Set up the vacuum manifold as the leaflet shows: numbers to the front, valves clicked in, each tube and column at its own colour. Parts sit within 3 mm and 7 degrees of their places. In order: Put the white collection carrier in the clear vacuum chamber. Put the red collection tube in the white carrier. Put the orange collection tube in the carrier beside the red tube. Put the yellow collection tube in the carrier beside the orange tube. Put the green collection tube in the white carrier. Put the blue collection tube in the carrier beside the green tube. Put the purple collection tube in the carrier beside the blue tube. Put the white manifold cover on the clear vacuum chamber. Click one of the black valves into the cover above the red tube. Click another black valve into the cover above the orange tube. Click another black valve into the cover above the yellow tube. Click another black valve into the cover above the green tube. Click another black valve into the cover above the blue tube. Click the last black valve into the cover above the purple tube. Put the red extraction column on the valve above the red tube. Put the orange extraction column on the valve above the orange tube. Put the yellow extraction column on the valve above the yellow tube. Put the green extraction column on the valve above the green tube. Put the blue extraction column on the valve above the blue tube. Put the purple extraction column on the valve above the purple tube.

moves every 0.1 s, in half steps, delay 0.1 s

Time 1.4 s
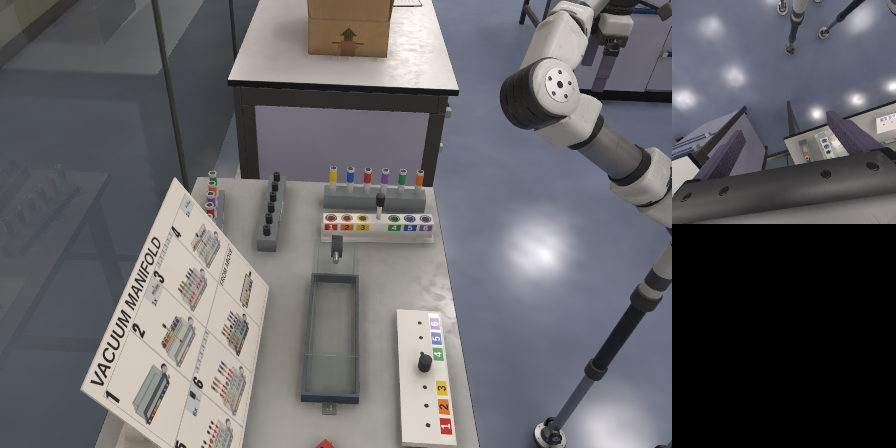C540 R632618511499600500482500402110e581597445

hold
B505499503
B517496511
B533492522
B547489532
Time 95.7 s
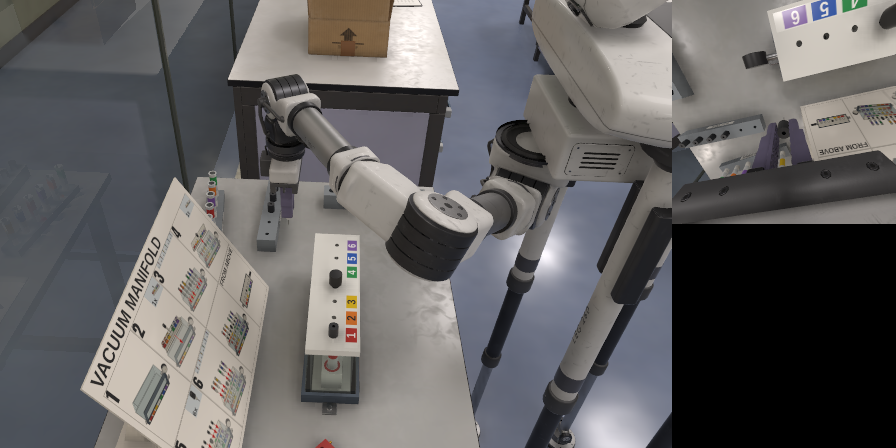C540 R484664452499600500497500400015e536612377

R544494394
R544492394500498500500
R544492394
R541492395
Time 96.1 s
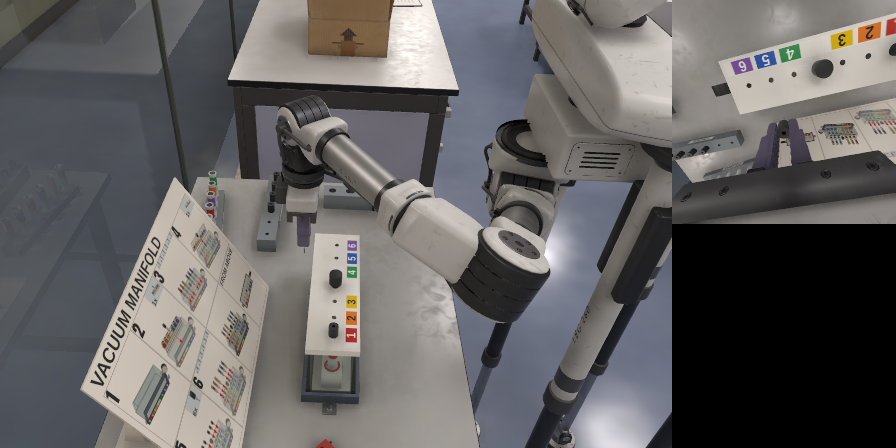C540 R492663434499600500497500400014e555616365

R541494395e595518473
R540496397
R538500405498500499500
R528506429
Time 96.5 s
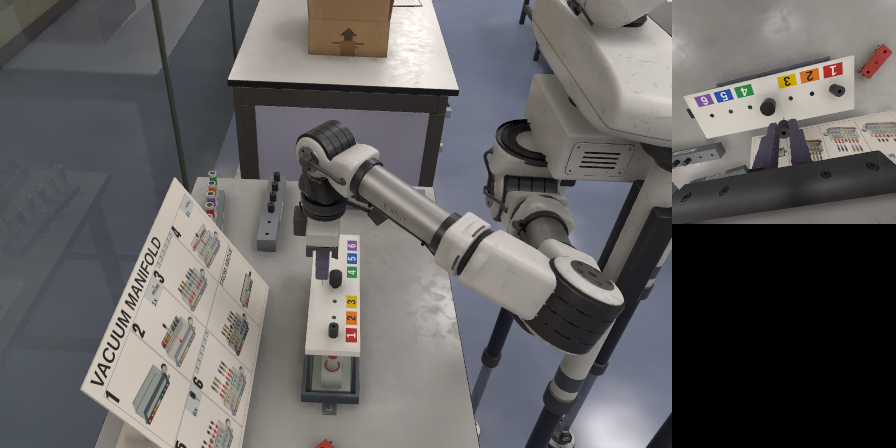C540 R501661410499600500498500400014e575621359

R518514457
R507512481
R503508495
hold
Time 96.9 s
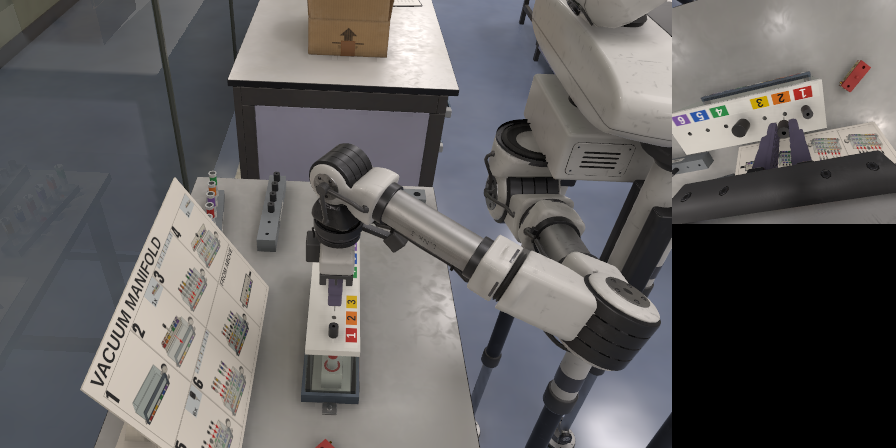C540 R505663400500600500498500400014e583625357

hold
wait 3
R498512499
R498522499
R499530502
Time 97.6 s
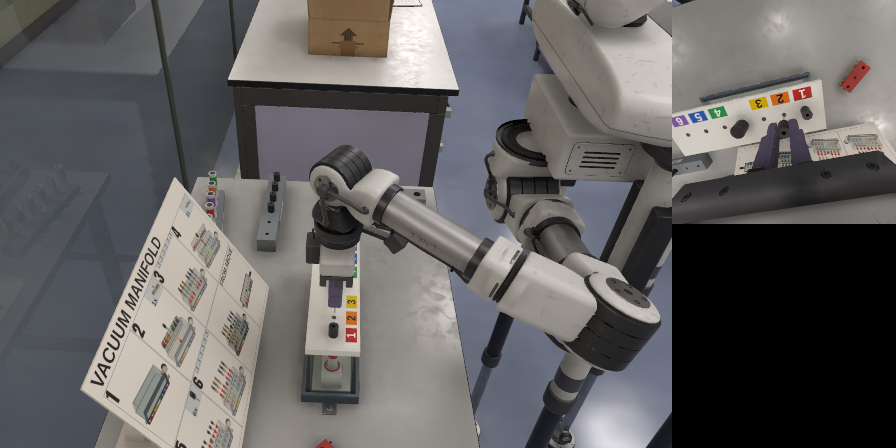C540 R505664400500600499498499400014e583625357

R499530502
R500528500
R500522500
R500512500
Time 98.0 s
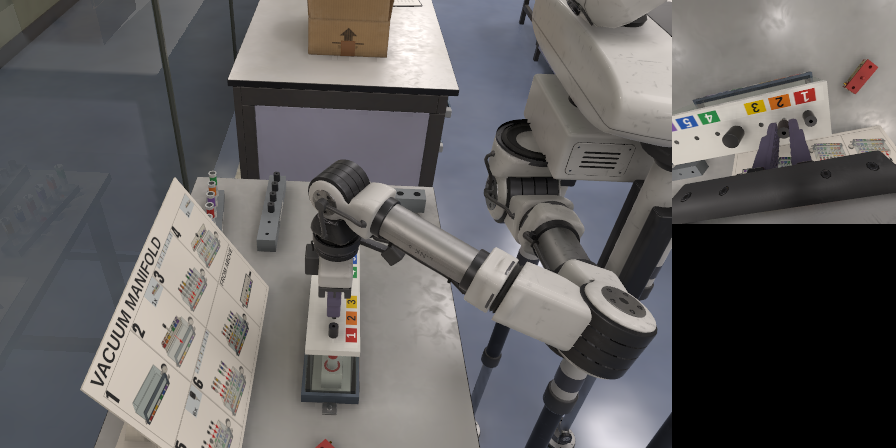C540 R505670400500600499498499400014e583628357

hold
hold
R500514500
R500524500
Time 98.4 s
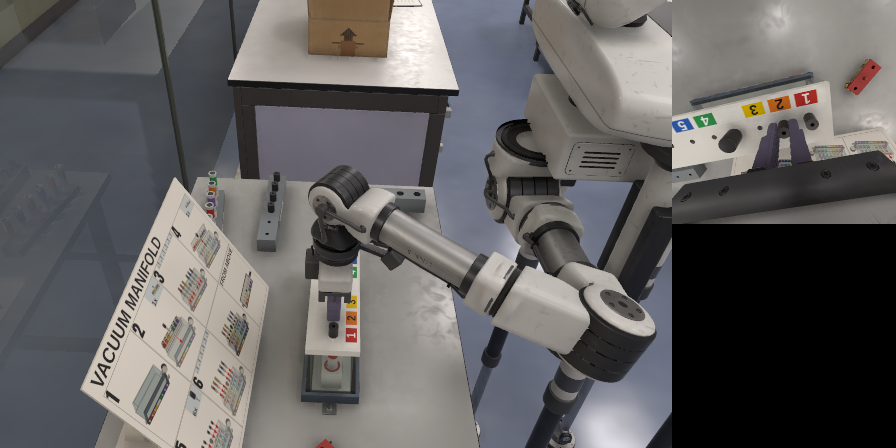C540 R505672400500600499498499400014e583629356

R502526501
R499524502
R500514500
R500504500
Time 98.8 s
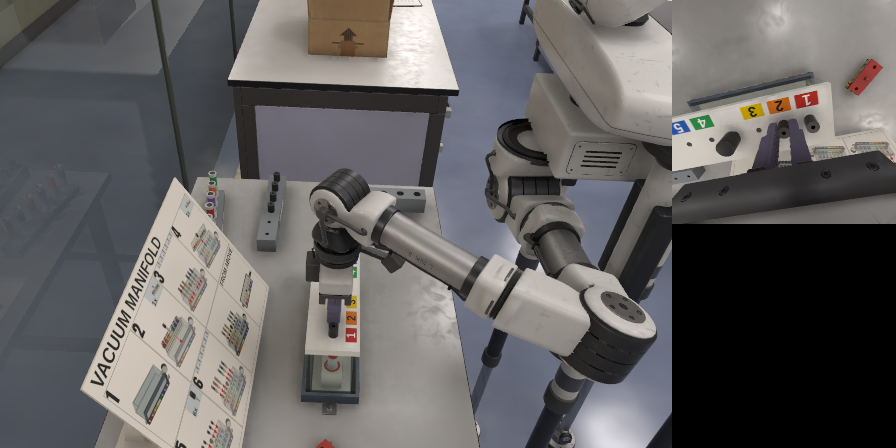C540 R505673400499600499498499400014e584630356

R500500500
R500496500
hold
hold
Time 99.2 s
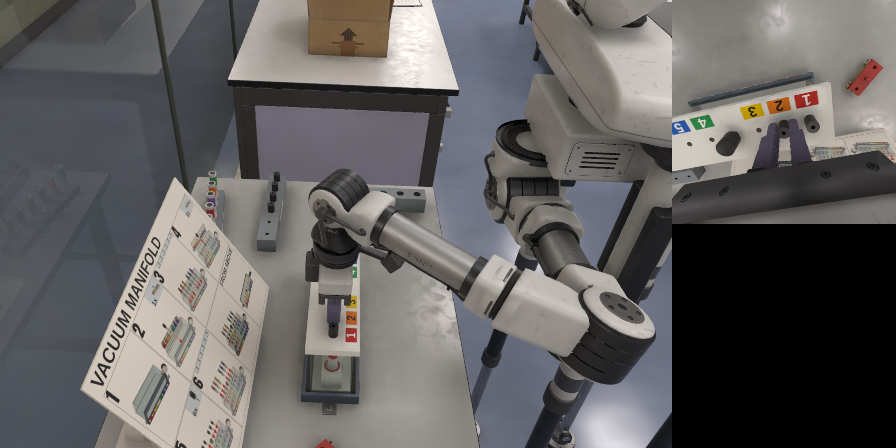C540 R505673400500600499498499400014e584630356

hold
R500500500
R500502500502500501510
R502502501502500501507
hold
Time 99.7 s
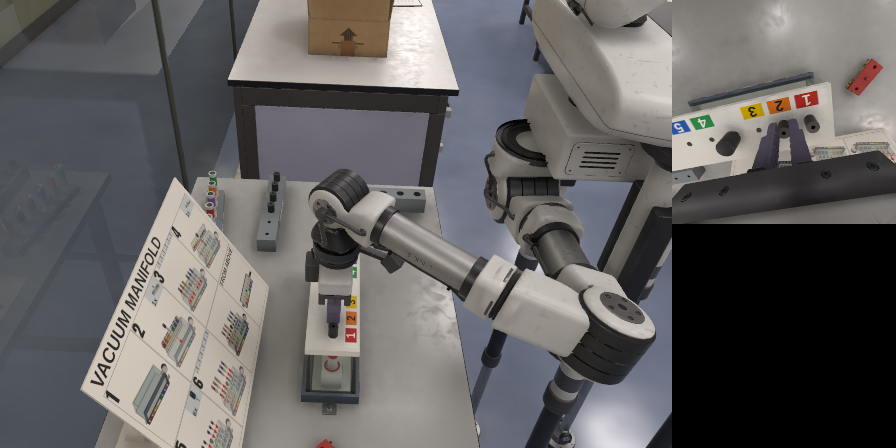C540 R505673400499600499498499400014e584630356

hold
hold
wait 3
R498484499
R499462502500500500507
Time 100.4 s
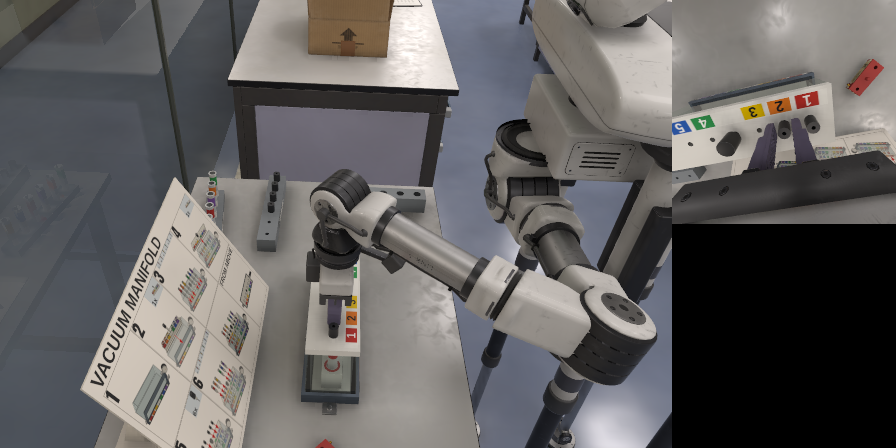C540 R505673400499600500498500400021e584630356

R495430509
R492412520e477444513
R479426554e450440519
R470458588e425450522
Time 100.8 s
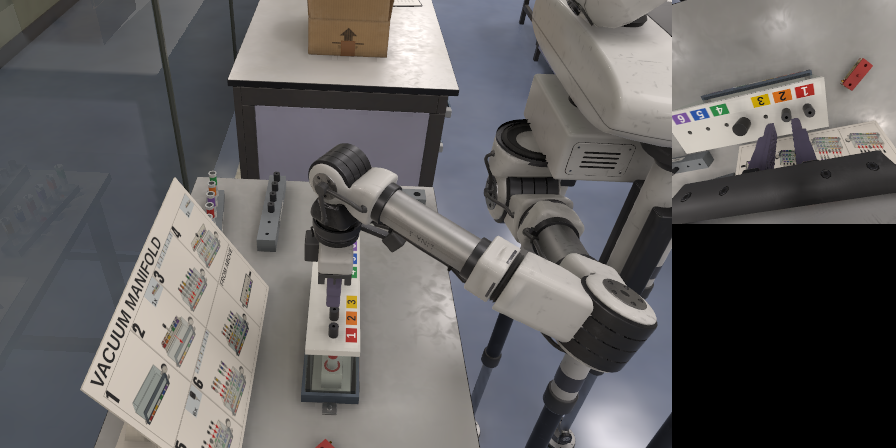C540 R504661402499600500498500400021e582623358

R462494609e408464524
R461516610
R461528610
R461532610
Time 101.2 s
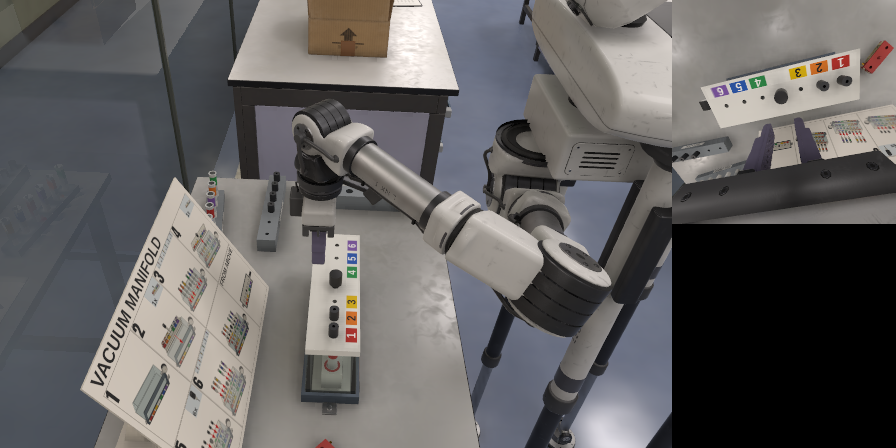C540 R497657421499600499498499400028e565615362

R461534610500500500500
R462534609
R461534610e403488560
R461534610
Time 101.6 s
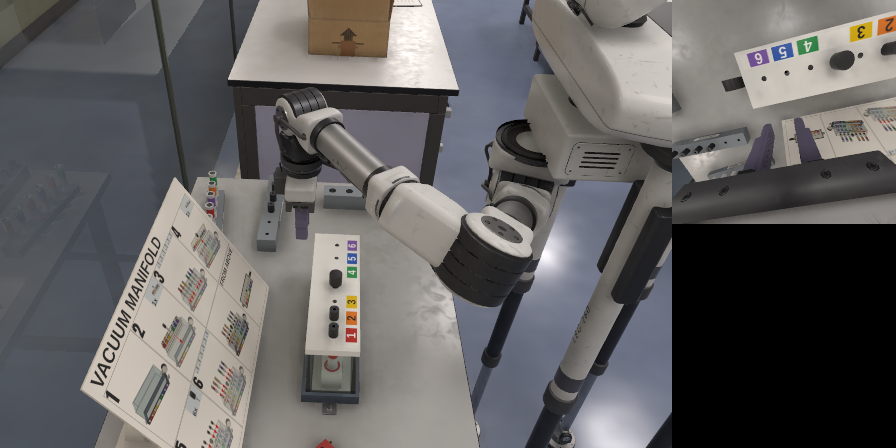C540 R490664443499600499498499400028e545613371

R461534610
R462534609
R460534608
R462534609
